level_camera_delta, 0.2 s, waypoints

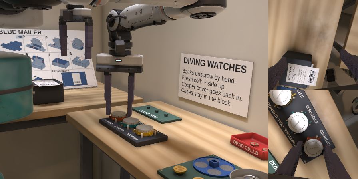R -37 235 819, 0 100 0, -99 0 11, 51. L -218 97 1093, 0 100 0, 78 0 -62, 128. Base. Camera 277, 1 20 98, 100 -3 0

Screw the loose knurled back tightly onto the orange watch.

R500500500500401500500 L501500500 B500500500
